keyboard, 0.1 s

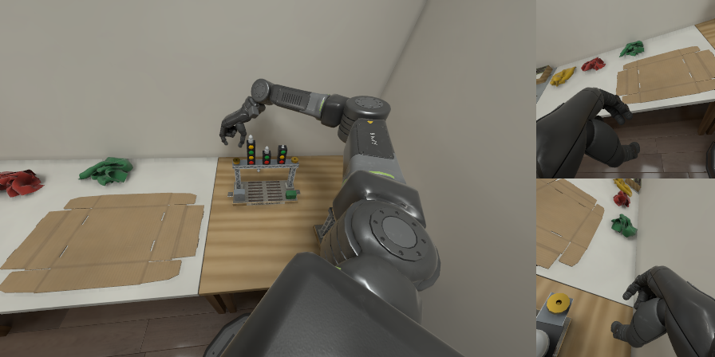R -111 414 584, -5 100 -6, -99 -4 12, 23, tips 15 20 124, 15 73 125, 6 44 74, -10 41 67, -21 39 60. L -529 287 -109, 25 96 10, 41 -1 -91, 36, tips 15 -21 124, 24 -72 126, 6 -72 125, -10 -40 66, -22 -39 60. Base. Head -51 43. Camera 587, 4 72 70, 100 -6 0

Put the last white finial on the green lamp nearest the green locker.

R> d20 f10 w8 k1 q1
